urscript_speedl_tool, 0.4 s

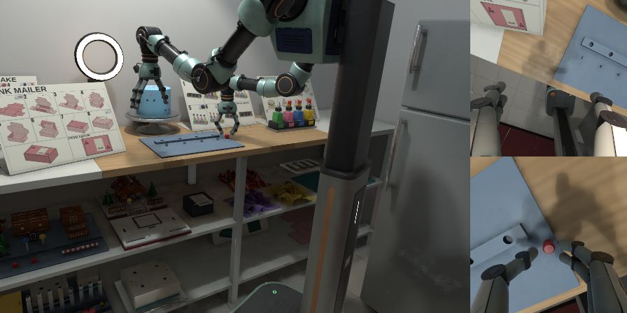R -15 422 1614, 4 100 0, 99 -4 14, 32, tips 0 -25 146, 12 24 146, -12 24 147. L -303 246 1303, 0 100 0, 60 0 80, 126, tips 0 75 145, 12 -74 147, -12 -74 147. Base. Camera 466, 2 32 95, 100 -6 0

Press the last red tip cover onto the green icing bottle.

speedl(in_tool([0.002, -0.002, 0.036, 0.00, 0.00, 0.00]), a=5) # right
rq_move(190) # right
set_thumb([0.000, 0.000, 0.000]) # right
set_index([0.000, 0.000, 0.000]) # right
set_middle([0.000, 0.000, 0.000]) # right
speedl(in_tool([0.000, 0.000, 0.000, 0.00, 0.00, 0.00]), a=5) # left
rq_move(0) # left
set_thumb([0.000, 0.000, 0.000]) # left
set_index([0.000, 0.000, 0.000]) # left
set_middle([0.000, 0.000, 0.000]) # left
set_base([0.000, 0.000, 0.000])
